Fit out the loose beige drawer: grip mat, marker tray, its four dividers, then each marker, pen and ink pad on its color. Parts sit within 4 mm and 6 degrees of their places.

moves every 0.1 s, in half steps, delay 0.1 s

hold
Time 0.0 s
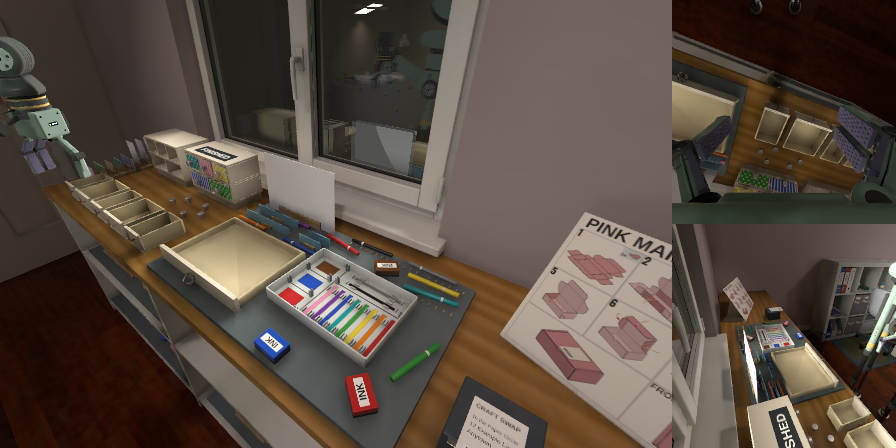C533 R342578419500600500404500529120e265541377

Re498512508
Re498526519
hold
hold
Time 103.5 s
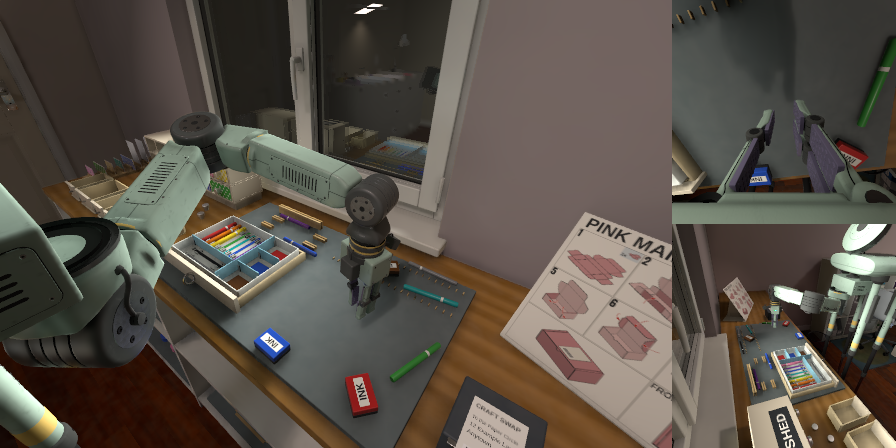C533 R517625358497600504562505421024e440553397

R585506430496508495500
R583504431496508495500
R567504443
R551502458498504497500
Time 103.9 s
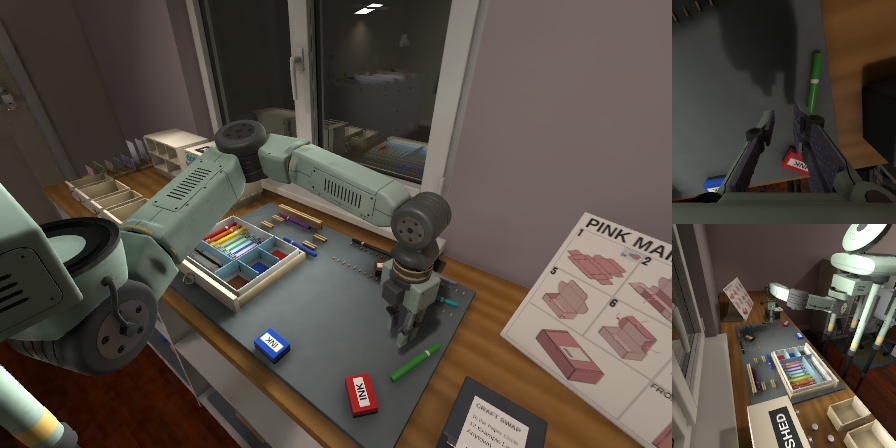C533 R537626341499600501557501418024e465556390

R528500478
R508500494499500498500
R500500500
hold
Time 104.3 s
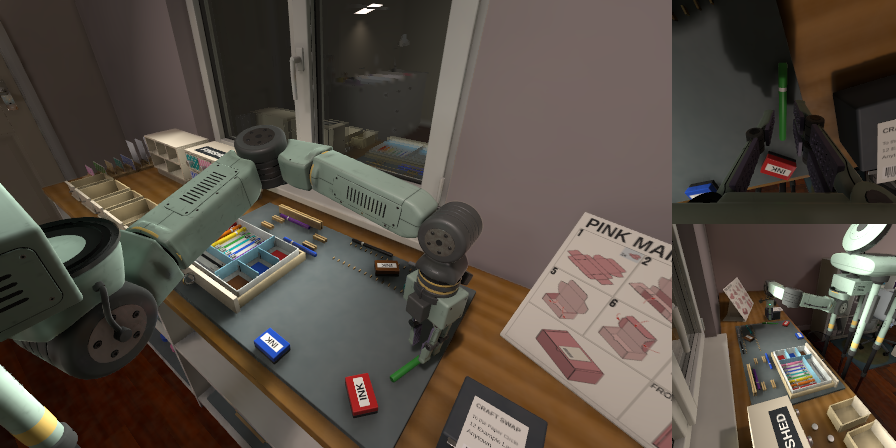C533 R542626337500600500556500417024e469557389

R500504500
R498522501
R497542502500502500500
R498550501
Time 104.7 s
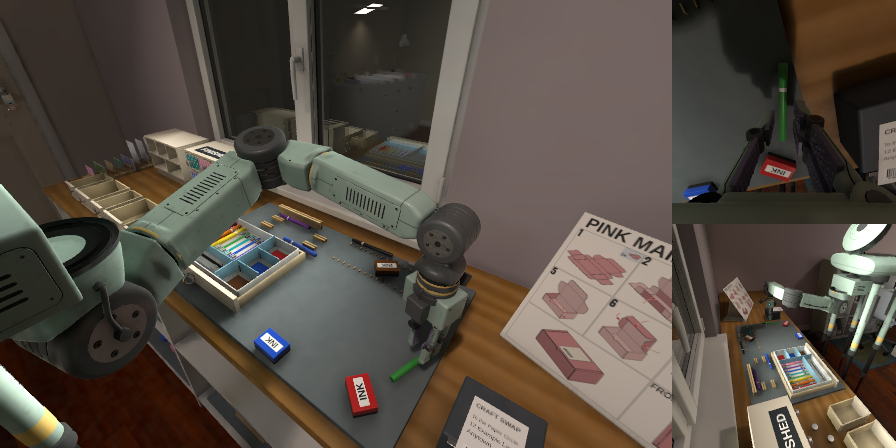C533 R542628337500600500557500418024e469558389

R500544500
R499528498
R500514500
hold
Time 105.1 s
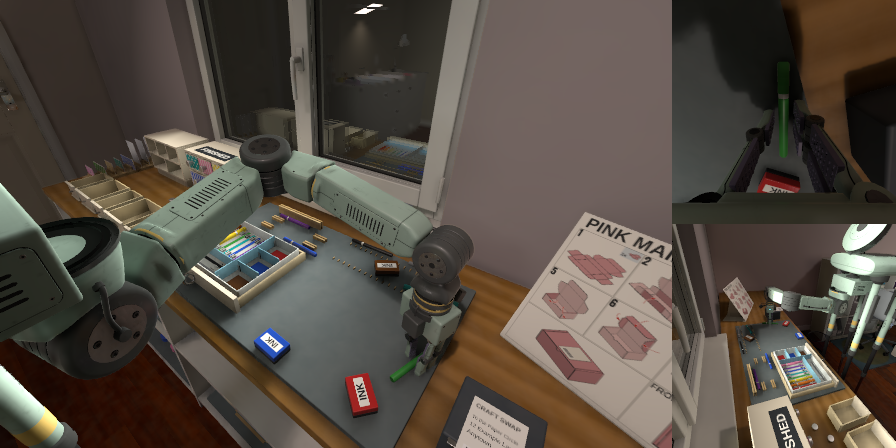C533 R542637337500600500556500417024e470562389

hold
R500500500500500500486
hold
hold
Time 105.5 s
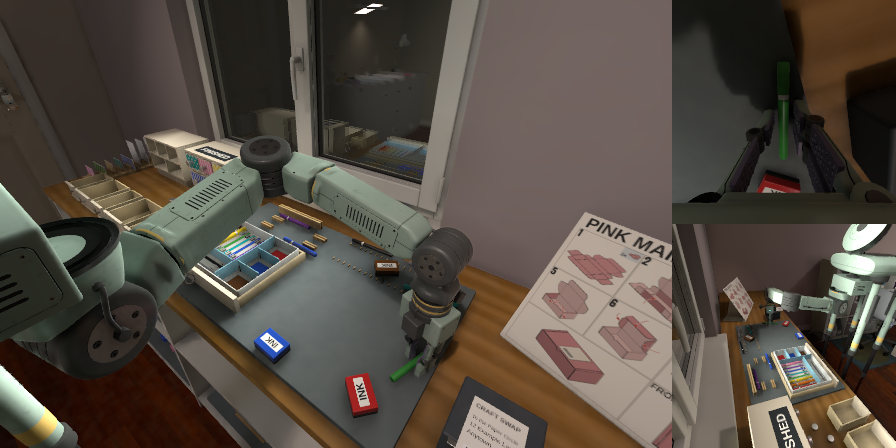C533 R542637337500600500556500417022e470562389

hold
hold
R498500501500500500496
R498500501500500500496
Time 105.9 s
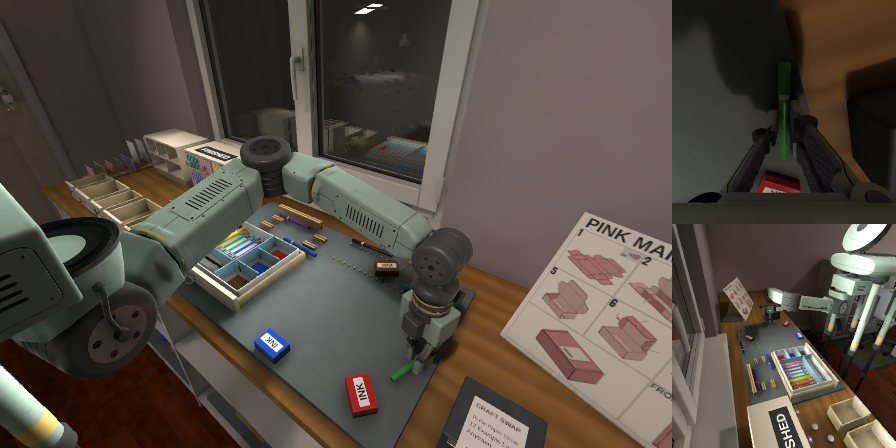C533 R542637337500600500556500417013e470562389

R500500500
hold
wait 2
R500488500
R497476502
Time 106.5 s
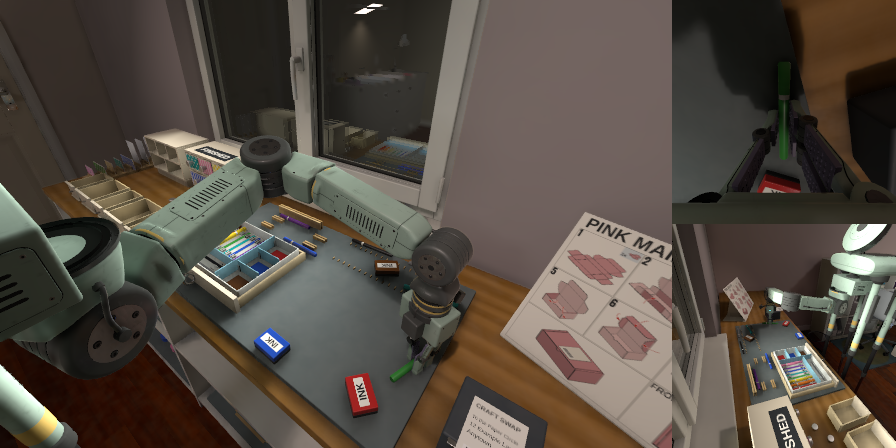C533 R542638337500600500556500417012e470562389

R486464511
R471460525
R449460542501496502500
R431466558502494503500
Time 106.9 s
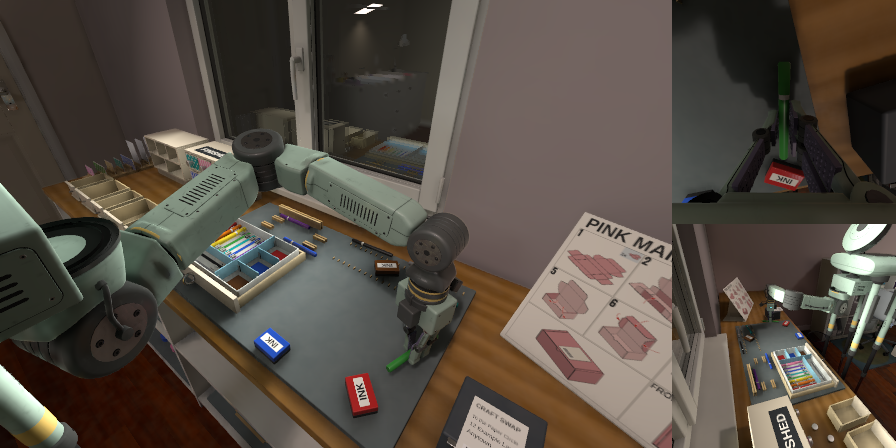C533 R538630341500600500556500417012e462557392

R420472567502494503500e405482528
R417478569502494503500e400486524
R415482570504492505500e401490519
R418486571504492505500
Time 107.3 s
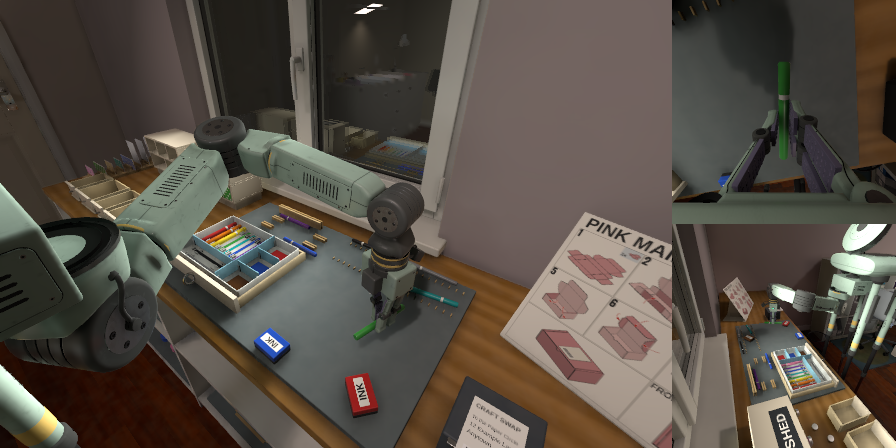C533 R523625353499600502559502420012e446554397

R420488570505494504500
R417488569505494504500
R415490570504492505500
R415492570504492505500
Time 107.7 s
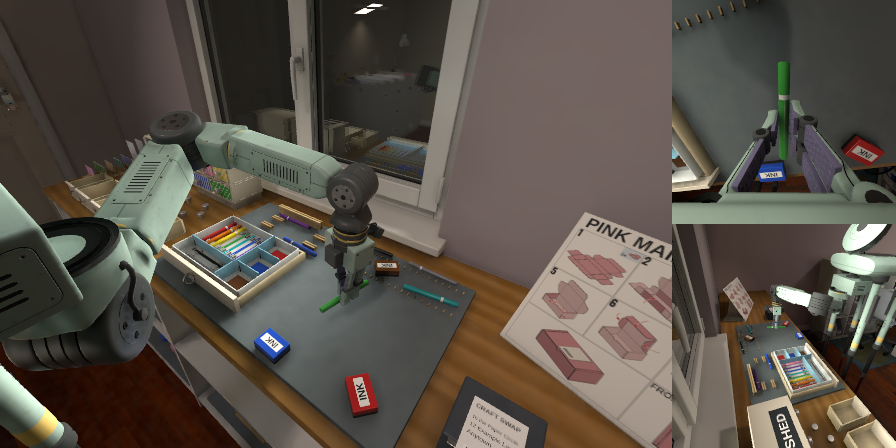C533 R506622367497600505563506423012e424552398

R415494570504494505500
R417494569504494505500
R417496572504492505500
R418496571504492505500
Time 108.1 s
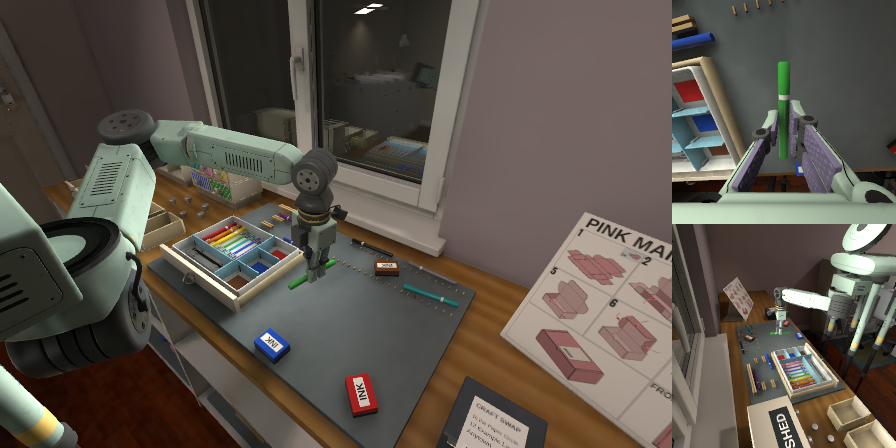C533 R488620382494600507567509426012e403552394

R418498571504494505500e418508470
R417498569505494504500e424512467
R415500570504492505500
R417500572504492505500
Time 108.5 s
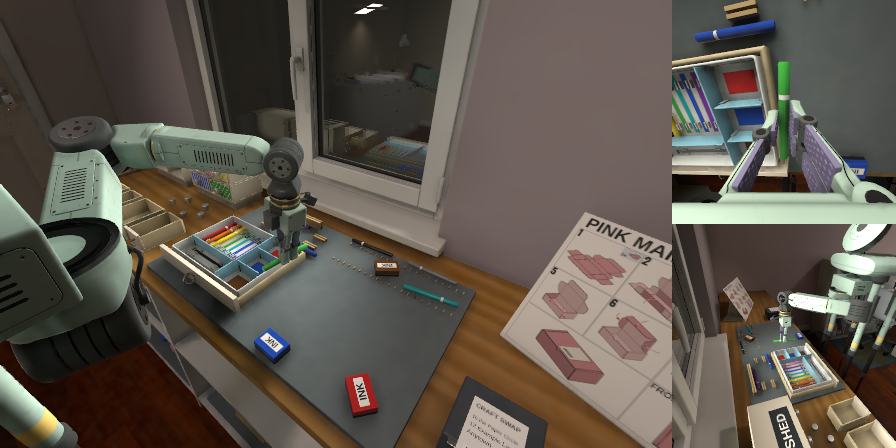C533 R468620399491599509571513431012e382554386

R415502570504492505500
R417504569505494504500
R419506568504494505500
R418508571504494505500
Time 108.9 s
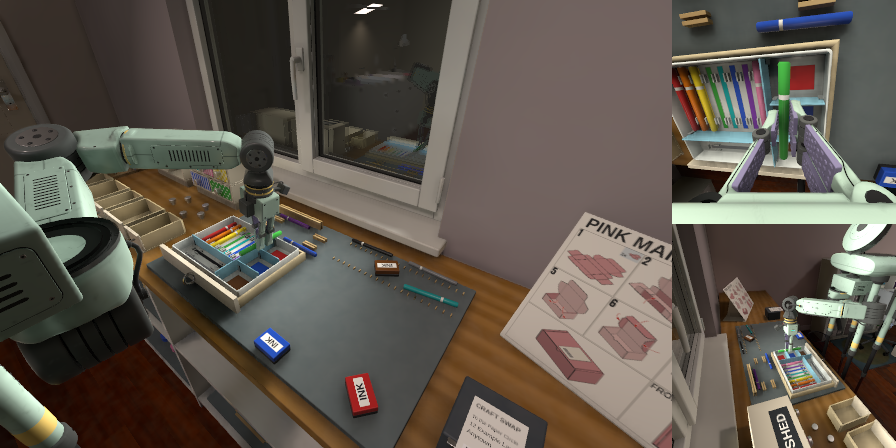C533 R451620414488599511574516435012e371555379

R417510569504492505500
R422512566505492504500
R436514555
R455512540502498503500
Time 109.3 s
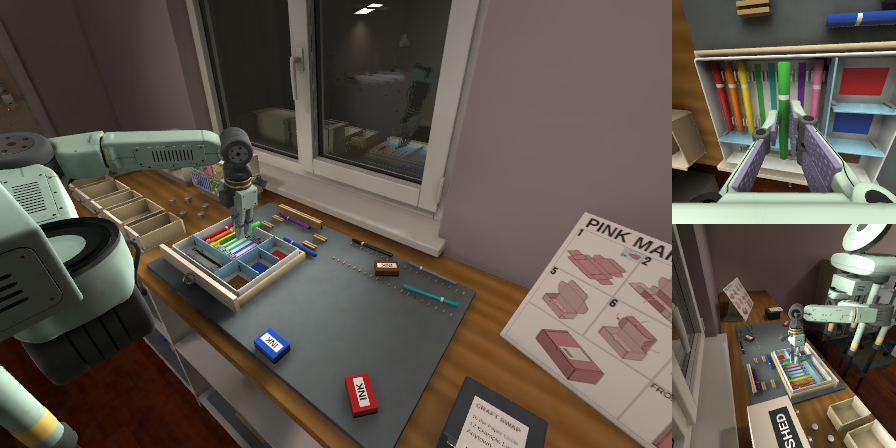C533 R435622426485598512577519439012e366557375

R476508521501498502500
hold
hold
hold
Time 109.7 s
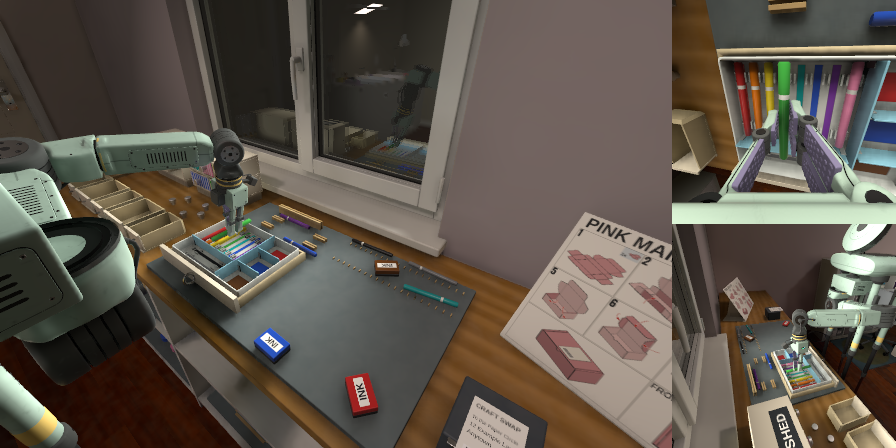C533 R429624432484598512577520440012e364558373

hold
hold
R502500499
hold
R502500499
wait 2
R497514502
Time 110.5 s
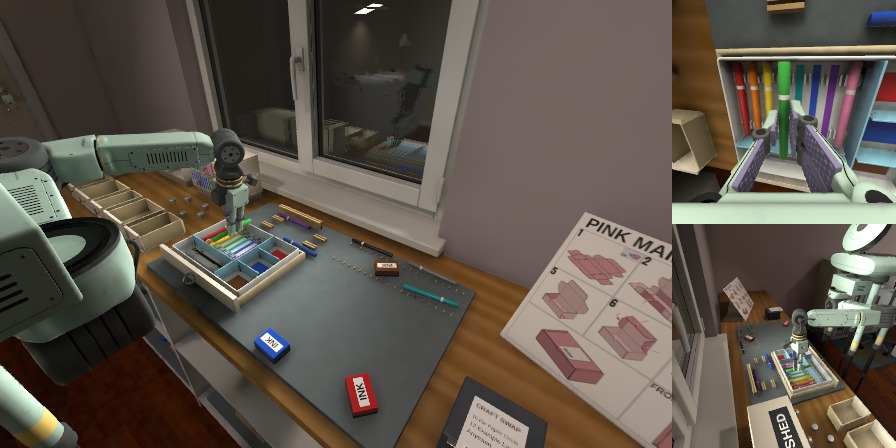C533 R429624431484598513577520440012e364558374

R492530506500500503500
R492538506
R494534505
R495526504
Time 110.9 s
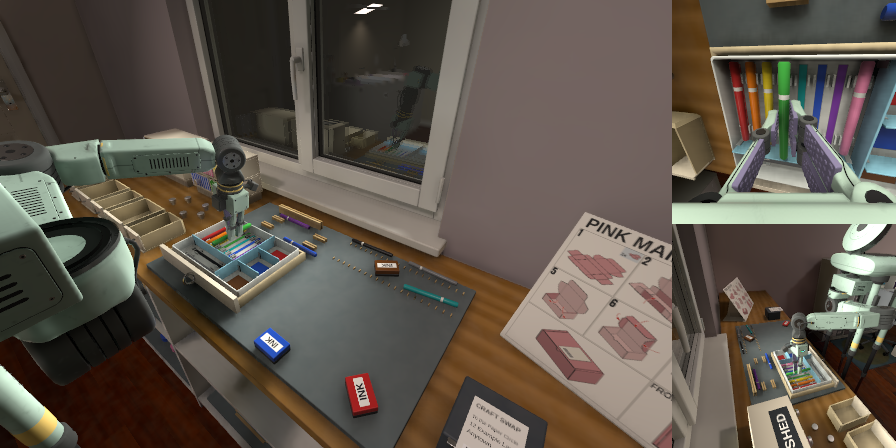C533 R428629432483598512577521440012e365560374

R496520501
R498514501
R498508501
hold
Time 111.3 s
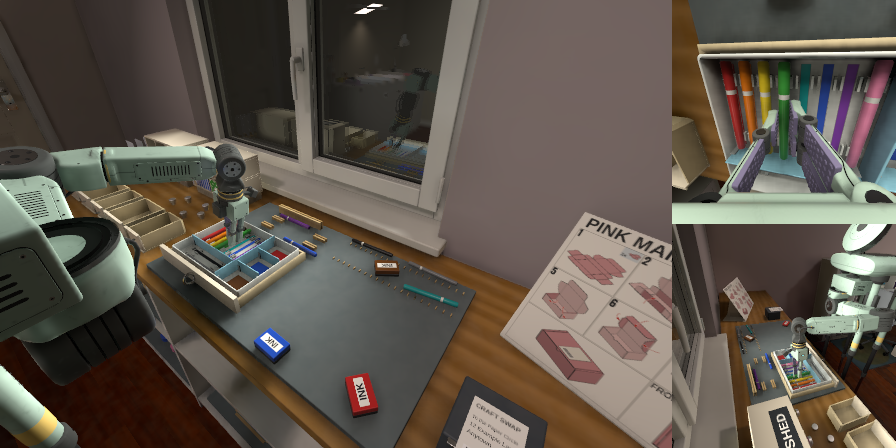C533 R428634433483598512577521440012e364562375

R500500500500500500510
R500500500500500500503
hold
hold
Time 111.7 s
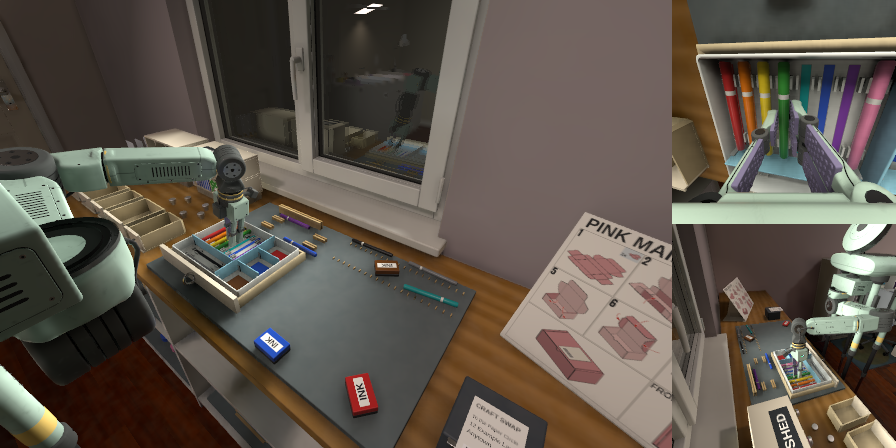C533 R427634433483598512577521440016e364562375

hold
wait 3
R498500501
hold
hold
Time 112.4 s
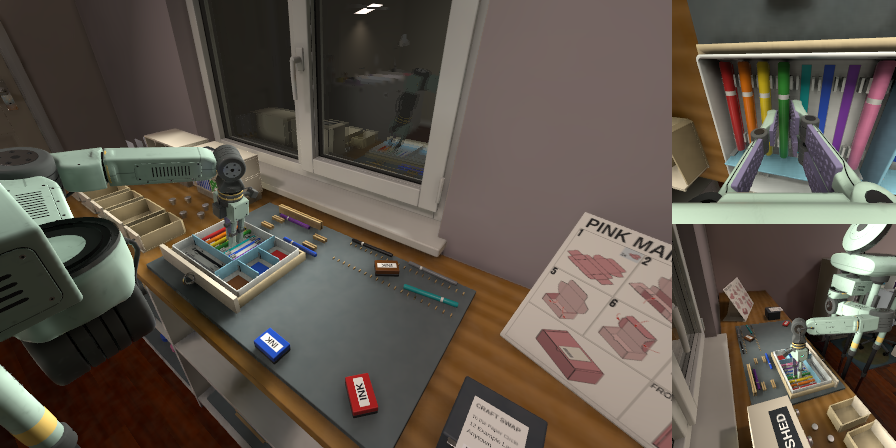C533 R427634433483598512577521440015e364562375

R503474498
R509450493
R526444485e511480504
R545458480499504498505e517486512
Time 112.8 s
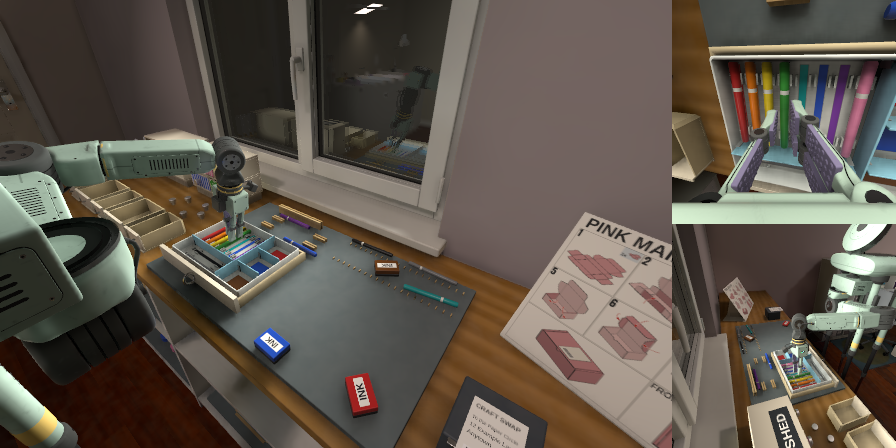C533 R429627432483598513577521440016e364560374

R572472472498516497500e528490524
R593478463496526495500
R603486461494532495500
R608492460494534495500
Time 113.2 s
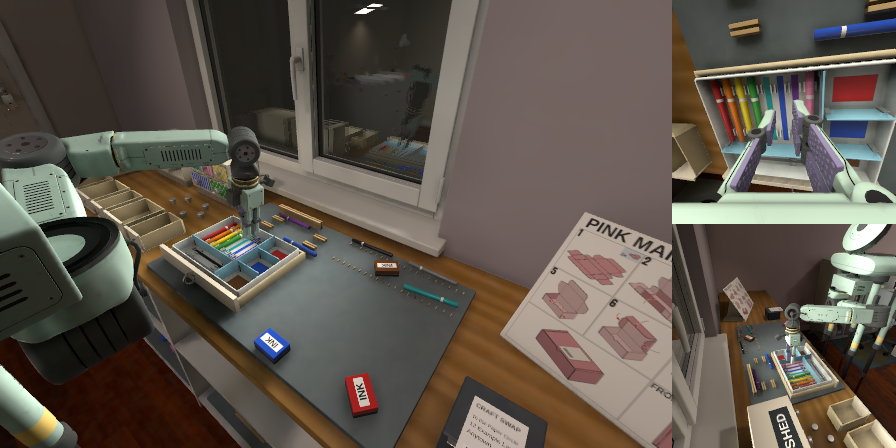C533 R445621426487598513569518430021e370557378

R606498461494534495500
R603500460494534495500
R608502460492534493500
R608502460494534495500
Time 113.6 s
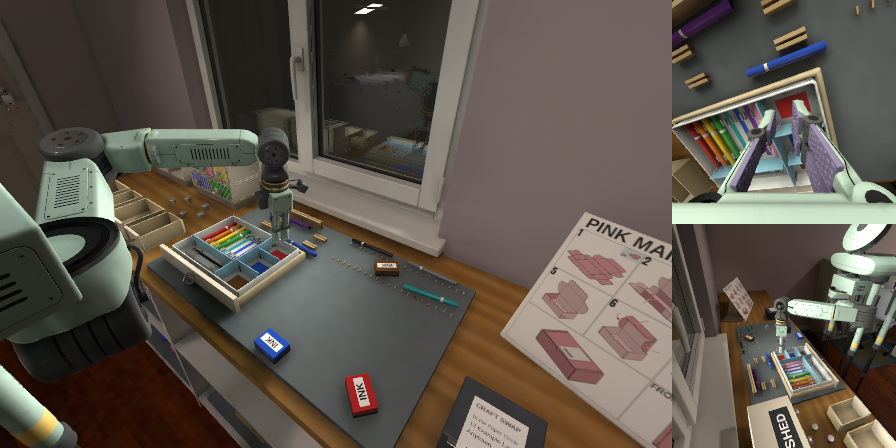C533 R467621417493599511550513414021e382558387

R608504460494534495500
R606504461492534496500
R606506461492534496500
R608506460492534496500
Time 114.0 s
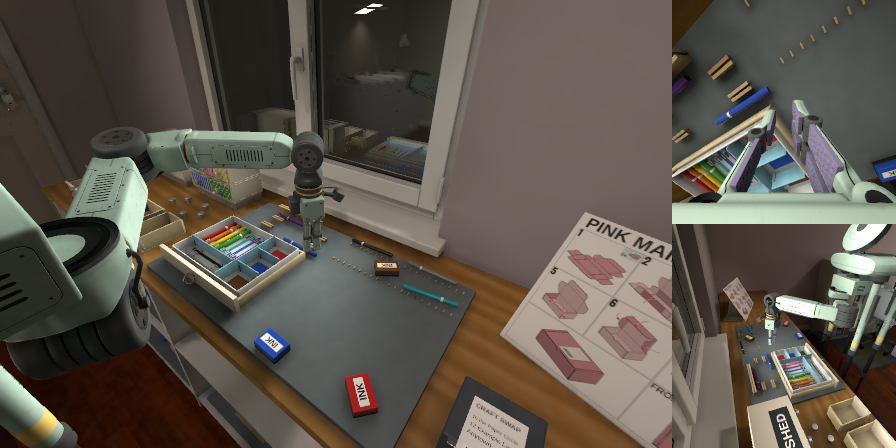C533 R489621409497600506528507404021e398560395

R606508461493534498500
R605508462492532499500
R605508459492534499500e603520512
R603508461493534498500e600524506
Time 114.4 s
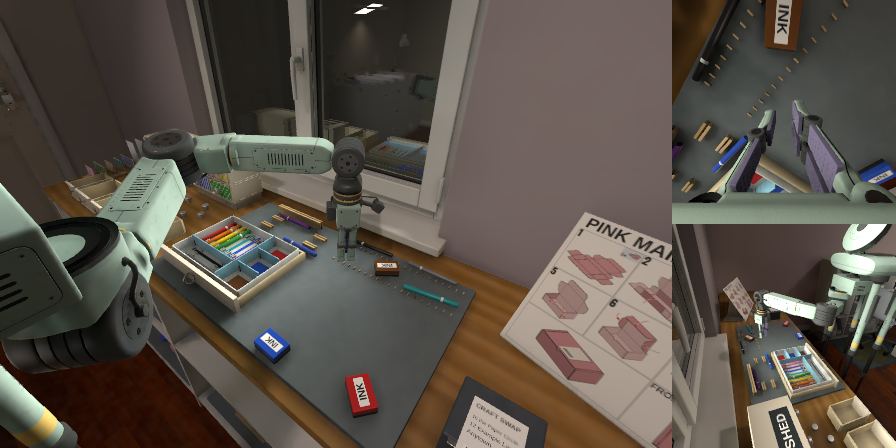C533 R512623401499600500504500400021e419562400

R603508461493532498500
R605506462492532499500
R606508461493534501500
R602508462493534501500
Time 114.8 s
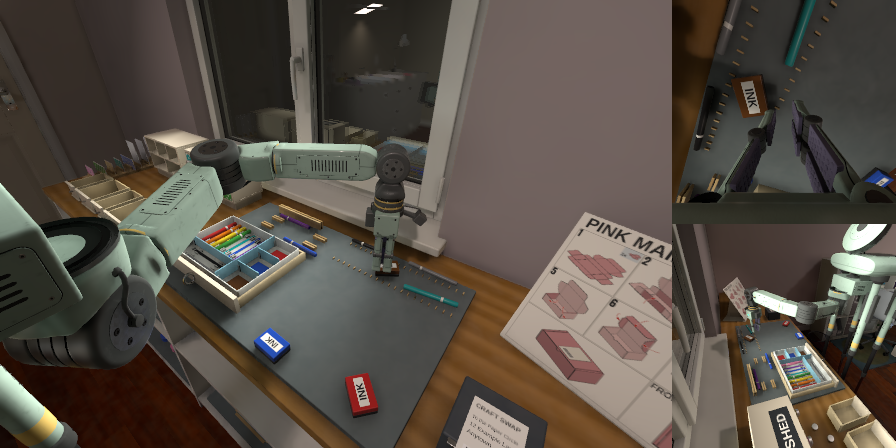C533 R536625391498600494477494403021e447567399

R605506459493534501500
R600506463494530499500
R581504470496524501500
R561502478497518500500
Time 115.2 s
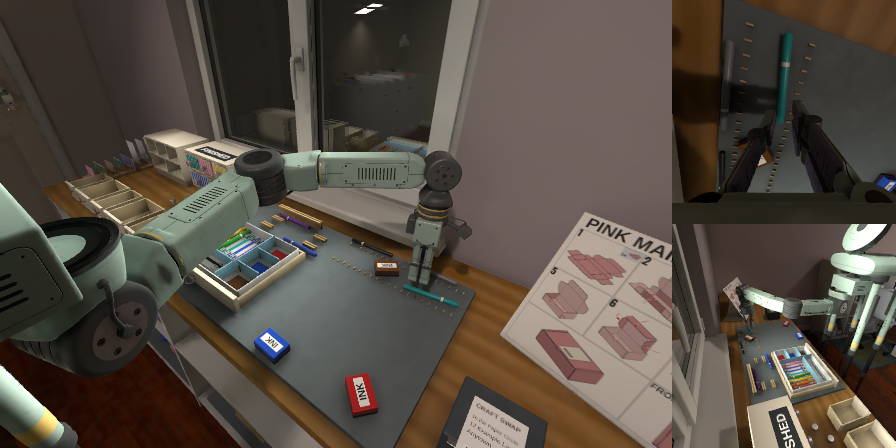C533 R557626383495599489456488411021e470570391

R531500488
R510500497502502499500
hold
hold
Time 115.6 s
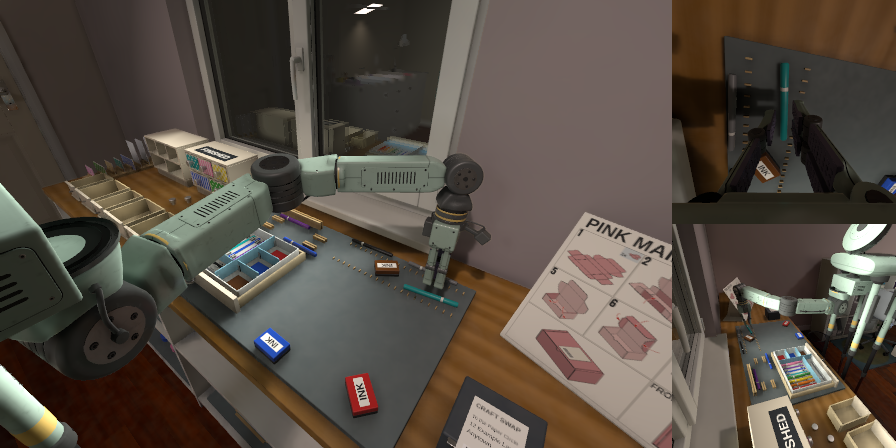C533 R561626382494599490453488413021e474570388

R506514495500502500503
R515530491
R514542489
R507542492
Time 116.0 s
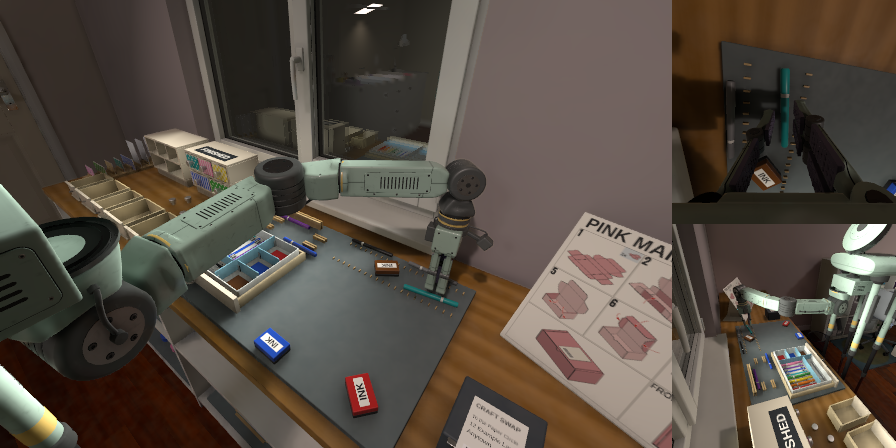C533 R563631380494599490452488413024e476573387

R501534494
R499524496
R499514498
R500508500
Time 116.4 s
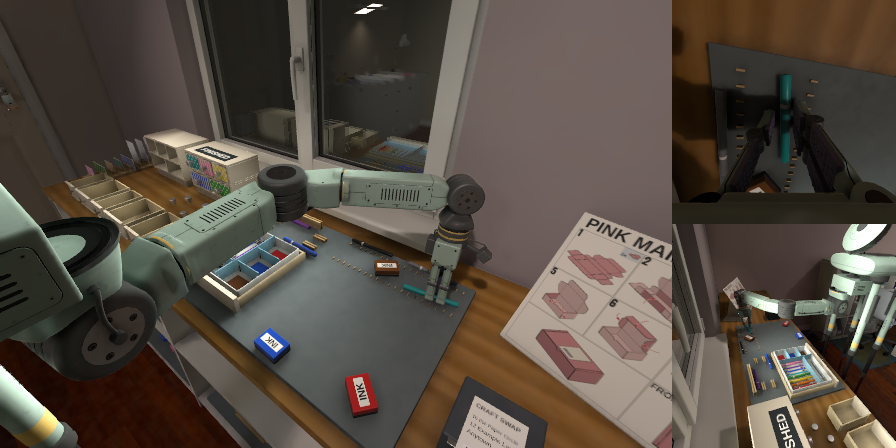C533 R563637380494599490452488413024e476575388

R500504500
hold
R500500500500500500486
hold
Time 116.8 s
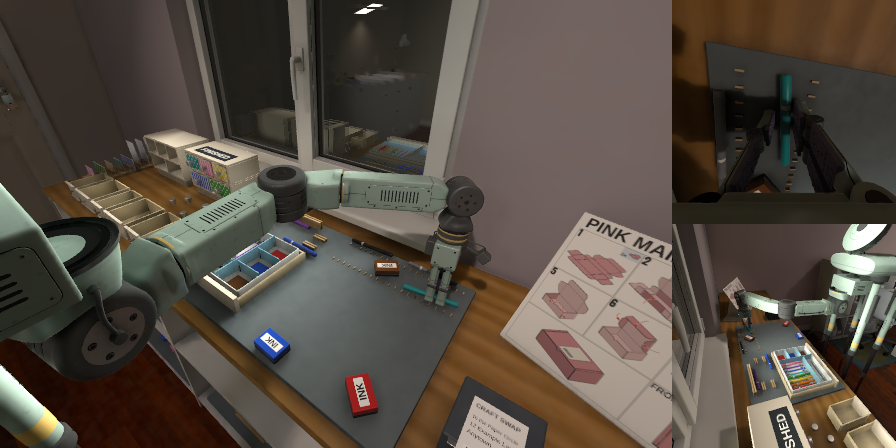C533 R563637380494599490452488413022e476576388

hold
hold
hold
hold
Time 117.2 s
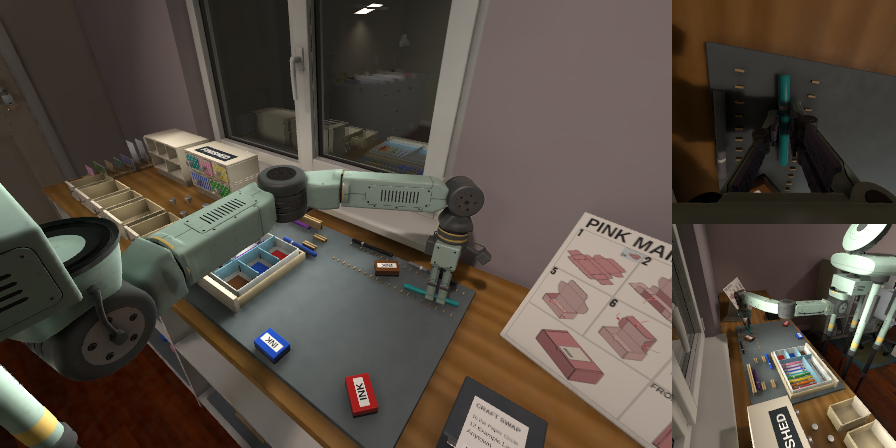C533 R563637380494599490452488413013e476576388

R500488500500500500496
R496476501
R482464506
R465458514500496500500
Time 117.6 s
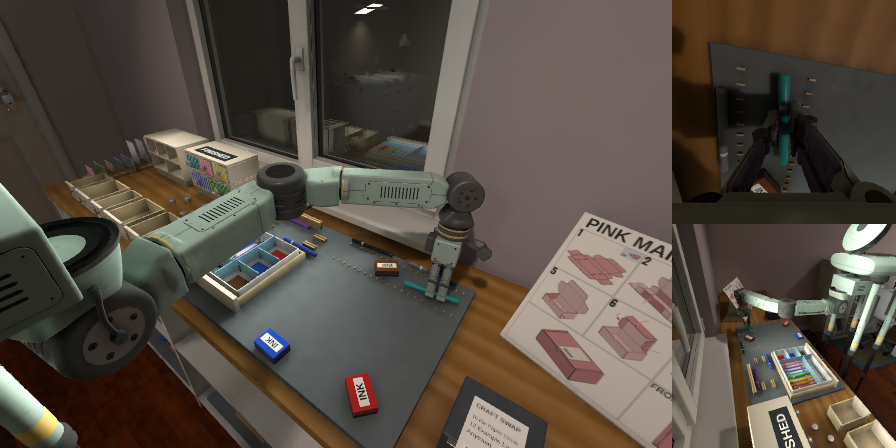C533 R562634380494599490452488413013e476574388

R438458528502484499500
R416464535505474496500
R401470539506468498500
R399476540506466498500
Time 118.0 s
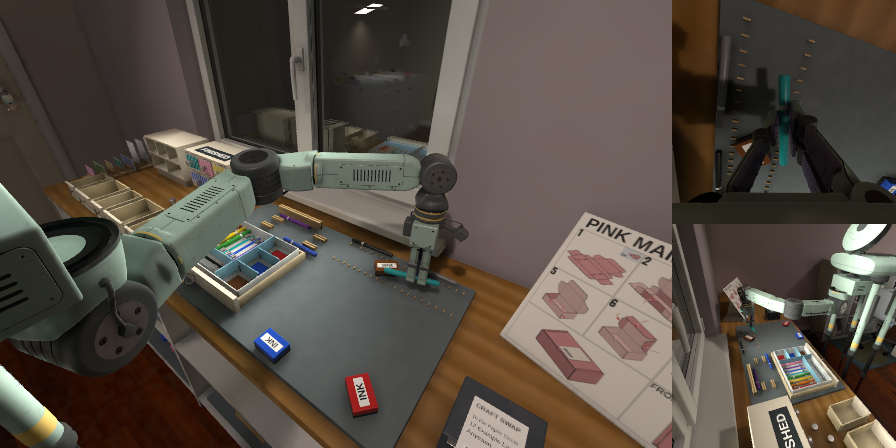C533 R549626386498600492463492407012e463569394

R398482541507466499500
R396484542507466499500
R398486541506466501500e400488511
R399488543506466501500
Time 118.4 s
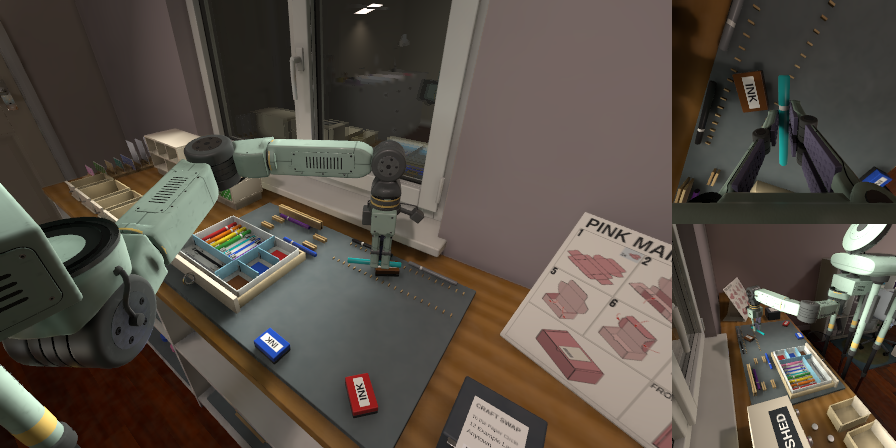C533 R527622394501600497487498401012e439564400

R399492543507466502500
R396492542507466502500
R399494540507466502500
R396496542507466502500
